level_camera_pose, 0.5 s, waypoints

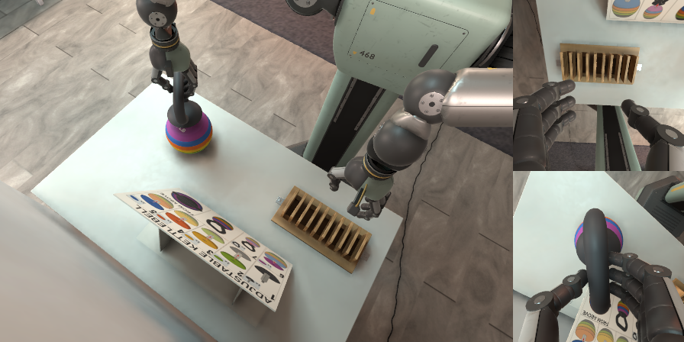R -172 636 549, 0 100 1, 99 0 12, 21, tips 0 -20 144, 23 19 146, 0 19 146, -23 18 146. L 248 625 246, 1 100 0, -81 1 58, 60, tips 0 40 145, 23 -38 146, 0 -38 146, -23 -37 146. Base. Camera 899, 5 90 44, 100 -6 0
R457659387500600501599500512021t500500500i500500500m500500500r500500500 L562656312501600500419501558060t500500500i500500500m500500500r500500500 B500500500

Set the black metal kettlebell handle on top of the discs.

R458662386500600501599500512007t500532482i500482493m500482493r500481492
